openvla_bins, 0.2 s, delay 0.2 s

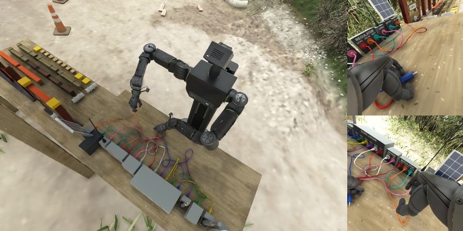R -254 -45 1190, 14 62 77, -49 72 -49, 15, tips 14 20 90, 14 59 92, 6 37 62, -8 34 55, -18 33 50. L -114 99 1320, -20 21 96, 94 -24 25, 15, tips 14 -19 90, 14 -59 91, 6 -36 62, -9 -34 56, -18 -33 50. Base. Camera 1182, 9 -52 -85

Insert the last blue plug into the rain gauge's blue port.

128 128 128 128 128 128 48 128 128 128 128 128 128 128 128 128 128 128 128 128 128 128 128 128 128 128 128 128 26 128 124 128 128 132 128 128 128 128 128 128 128 128 128 128 128 128 128
